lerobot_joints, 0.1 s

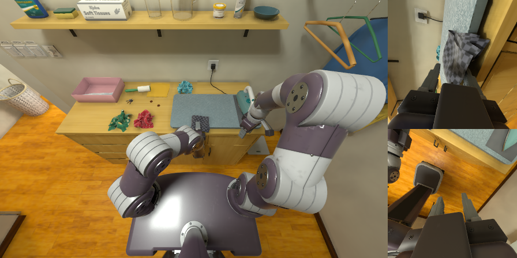R joints 14 0 26 115 -1 39 -48, 351 -262 1111, 0 0 -100, 57 -82 0, 44. L joints -43 44 72 54 45 -67 -97, 508 -26 928, 96 0 -28, -28 0 -96, 58. Torso joints 815. Base. Head 0 57. Camera 12 -2 1677, 54 0 -84, 0 -100 0
{"right_j1.pos": 13.8, "right_j2.pos": 0.4, "right_j3.pos": 25.9, "right_j4.pos": 114.9, "right_j5.pos": -0.5, "right_j6.pos": 38.9, "right_j7.pos": -48.5, "right_grip.pos": 47, "left_j1.pos": -42.8, "left_j2.pos": 43.7, "left_j3.pos": 72.3, "left_j4.pos": 54.4, "left_j5.pos": 45.4, "left_j6.pos": -66.8, "left_j7.pos": -97.1, "left_grip.pos": 61, "t1.pos": 815.2, "forward.pos": 0.0, "left.pos": 0.0, "turn_left.pos": 0.0, "pan.pos": 0.1, "tilt.pos": 57.3}

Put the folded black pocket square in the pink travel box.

{"right_j1.pos": 13.8, "right_j2.pos": 0.4, "right_j3.pos": 25.9, "right_j4.pos": 114.9, "right_j5.pos": -0.5, "right_j6.pos": 38.9, "right_j7.pos": -48.5, "right_grip.pos": 47, "left_j1.pos": -43.4, "left_j2.pos": 45.1, "left_j3.pos": 72.7, "left_j4.pos": 53.2, "left_j5.pos": 45.5, "left_j6.pos": -70.2, "left_j7.pos": -96.6, "left_grip.pos": 53, "t1.pos": 815.2, "forward.pos": 0.0, "left.pos": -0.1, "turn_left.pos": 0.0, "pan.pos": 0.1, "tilt.pos": 57.3}
